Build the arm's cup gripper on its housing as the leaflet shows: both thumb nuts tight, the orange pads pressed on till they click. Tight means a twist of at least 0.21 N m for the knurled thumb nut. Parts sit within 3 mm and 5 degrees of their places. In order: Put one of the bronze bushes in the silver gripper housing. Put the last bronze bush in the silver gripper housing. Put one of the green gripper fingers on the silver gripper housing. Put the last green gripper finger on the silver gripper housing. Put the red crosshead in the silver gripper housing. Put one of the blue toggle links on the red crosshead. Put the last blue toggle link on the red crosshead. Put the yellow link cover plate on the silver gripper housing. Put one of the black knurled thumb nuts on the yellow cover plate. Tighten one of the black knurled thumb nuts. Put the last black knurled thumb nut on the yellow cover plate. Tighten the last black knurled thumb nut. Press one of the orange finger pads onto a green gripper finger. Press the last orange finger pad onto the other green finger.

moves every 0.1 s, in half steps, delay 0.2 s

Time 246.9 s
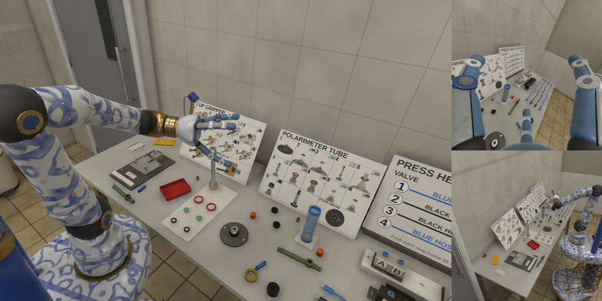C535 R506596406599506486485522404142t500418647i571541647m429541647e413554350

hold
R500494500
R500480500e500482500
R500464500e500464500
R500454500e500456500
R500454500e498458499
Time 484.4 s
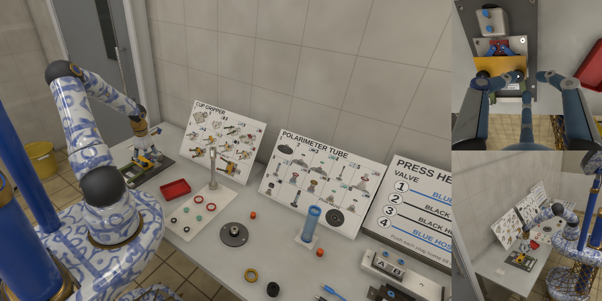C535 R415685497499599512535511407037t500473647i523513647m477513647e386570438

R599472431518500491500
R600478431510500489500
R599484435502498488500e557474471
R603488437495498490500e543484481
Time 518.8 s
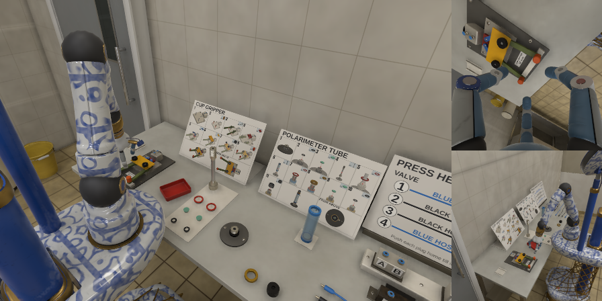C535 R396670478493596527440517422070t500457646i537522646m463521647e417546415

done
